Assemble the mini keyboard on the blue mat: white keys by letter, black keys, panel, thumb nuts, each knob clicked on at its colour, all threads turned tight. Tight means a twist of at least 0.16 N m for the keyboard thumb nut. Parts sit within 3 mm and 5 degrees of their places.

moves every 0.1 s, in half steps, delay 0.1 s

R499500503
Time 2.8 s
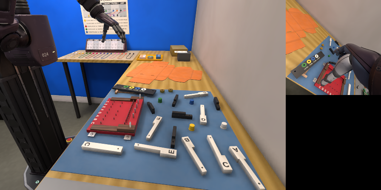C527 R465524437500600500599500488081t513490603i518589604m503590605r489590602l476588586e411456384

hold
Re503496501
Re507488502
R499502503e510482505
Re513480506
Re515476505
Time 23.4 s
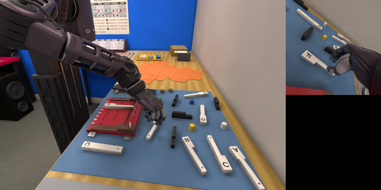C527 R508580358501600500591499458019t513524605i520555606m505555605r492534556l482533550e434502339

hold
hold
hold
R499510503t500499500i500501500m500501500
R499522503501498502500
R499534503
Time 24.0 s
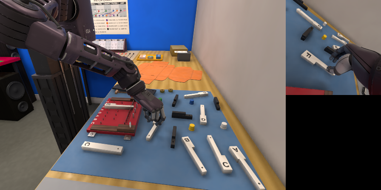C527 R507582358501600500591499458020t513523605i520556606m505556605r492534556l482533550e435502340

R499534503t500499500
R498528501
R498520501
hold
hold
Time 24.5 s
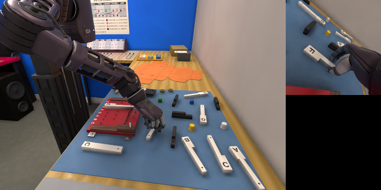C527 R507589358500600500591500459022t513522605i520556606m505556605r492534556l482533550e437505341

hold
R499500503498502501500t500506500i500494500m500495500
hold
R501502504t500506500i500494500m500495500
R501500502t500505500i500493500m500495500
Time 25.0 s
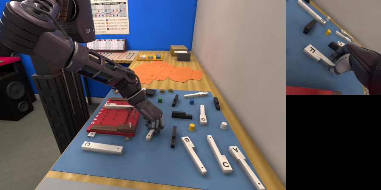C527 R507589358500600499591500458012t513527605i520551606m505552605r492534556l482533550e438506341

Rt500500499i500498499m500495500
Rt500504499i499497499m500499500
Rt501511497i499495498m500498498r500500499l501500499
R499496503t502517495i499493498m500496498r500500497l501500498
R499476503t502517494i499492497m499494497
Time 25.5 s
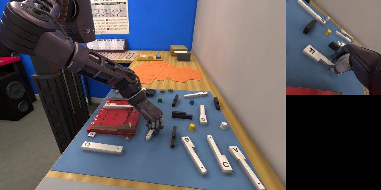C527 R507589358500600499591500458009t513529605i520549606m506550605r492534555l482533549e438506341

R498452505500496500500i498490497m499493497l501500498
R488430513500480500500m499492496r500500498l501500498
R476420526500460500500r500500498
R466434535501444502500
R462456540501434502500m500493497r500500498l500500498
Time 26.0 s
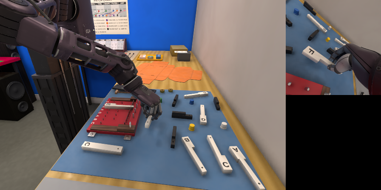C527 R502573363499600499599500485008t513529605i520549606m505550605r492533551l483533546e428498338

R461476543501432502500
R461488543502432499500
R461496543502432499500r500501498l500501498
R460498541502430499500
R460500541500430500500
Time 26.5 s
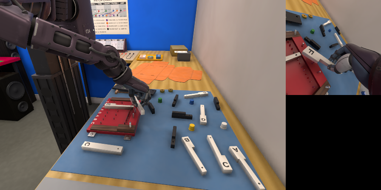C527 R493570372500600500593500537008t513529605i520549606m506550605r492534549l482534544e420495337

R461500543501432502500
R461500543501432502500r500501499l500501499
R461500543501430502500
R461502543500430500500
R461504543500430500500e523500500
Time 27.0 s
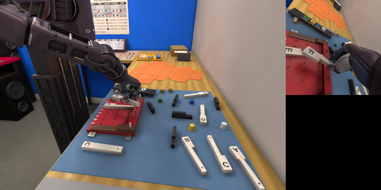C527 R484571382500600500556501583008t513529605i520549606m506550605r492535548l482535543e421495337

R463516542501432502500r499501499e530502501
R466528539501438502500e540508504
R473542530501454502500e538512505
R485544517500474500500
R492530507
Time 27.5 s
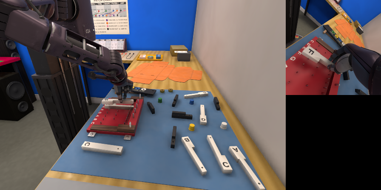C527 R476579390499600500514500599008t513529605i520549606m506550605r491536547l482535543e429497338

R497512503500496500500
hold
hold
hold
R503498501501506497500
R503498501502510495500
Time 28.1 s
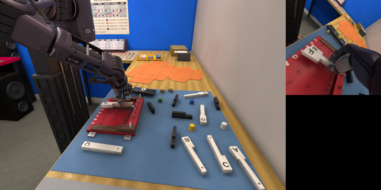C527 R476580390500600500514500599008t513529605i520549606m506550605r491536547l482535543e430498338

R501500502
R499504503
R501508502
R501512502
R499512503
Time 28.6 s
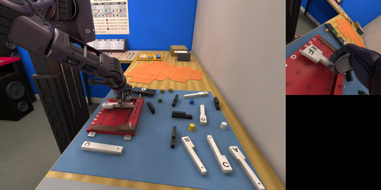C527 R476581390501600501518499598008t513529605i520549606m506550605r491536547l482535543e429498338

R499510503
R501508502500502500500
R501506502
hold
hold
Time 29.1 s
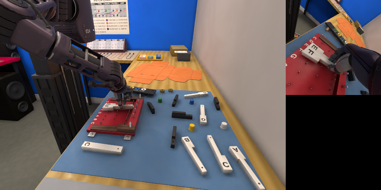C527 R476583390501600501518498598008t513529605i520549606m506550605r491536547l482535543e430499338

hold
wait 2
R501502502
hold
hold
R501500502
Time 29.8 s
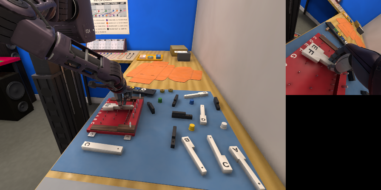C527 R476583390501600501518498598008t513529605i520549606m506550605r491536547l482535543e430499338

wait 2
Rt501508498i499495498m500497499
R501498502t499500500i500499500m500499500
Rt500498500i500502500m500502500
Rt500496500i500504500m500504500
R501494502t500496499i500508499m500506499r500500501l500500501
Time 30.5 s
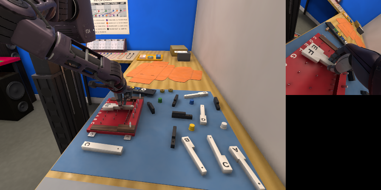C527 R476583390501600501518499598013t512526605i521551606m506552605r491536547l482535543e430499338

R501490502i499506499m500503500r501497503l500499504
R501484502t500499500i499502500r500498505
R503476501r500499503
R516470502500508500500i500499500r500500502l501498503
R533472502500520500500r500500502l501499503
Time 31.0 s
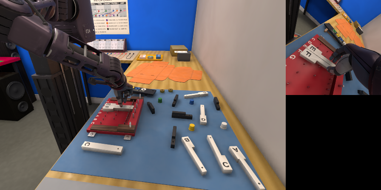C527 R478579390502600501520499598019t512523605i520555606m506555605r492534551l482533547e429498338

R565476501500538500500
R592482499498552501500r500500502
R610488501501560502500r500500502l500500501e558494512
R613494499500564500500
R615498498500566500500
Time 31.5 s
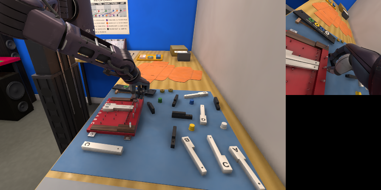C527 R499575389501600501559499581019t512524605i520555605m506555605r492533555l482532550e439496340

R613498499500566500500r500500501
R613498499500564500500
R613500499497564499500
R615500498497566499500
R613500499499566498500
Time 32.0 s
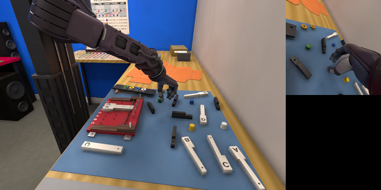C527 R531574388500600500595500532019t512524605i520555605m506555605r492533555l482532550e456500348

R613502497499566498500
R613506497497566499500e578528569
R609512499497564499500e580526580
R603516499497560499500
R577524498497544499500
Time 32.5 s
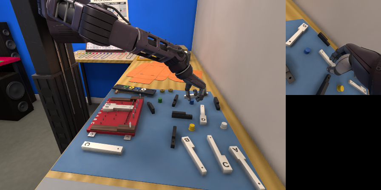C527 R558577388500600500598500480019t512524605i520555605m506555605r492533555l482532550e475507365

R547528499497528499500
R519520499497514499500
hold
hold
R497500503500500500500
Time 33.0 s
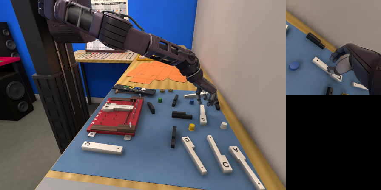C527 R562580387501600499596499471019t512524605i520555605m506555605r492533555l482532550e480511373

hold
hold
R498518501t500498500i500502500m500502500
R496538501
R497544503
R499532503
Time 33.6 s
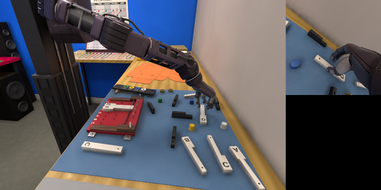C527 R561586387500600500596500471023t512522605i520557605m506557605r492533555l482532550e480514376

R498516501
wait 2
R499498503
hold
R499500503t500506500i500495500m499495500
hold
R499500503t500506500i500494500m500495500
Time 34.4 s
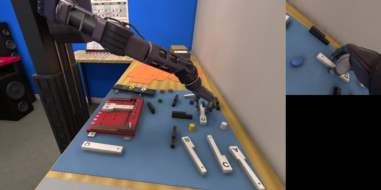C527 R561589387500600500596500471018t512524605i520555606m505554605r492533555l482532550e480516377

Rt500505500i500494500m500495500
Rt500501500i500496500m500499500
Rt501506498i499497499m500498499
Rt502513495i499495497m500496497r500500498l500501498
Rt502517494i499493497m500493497l501500498
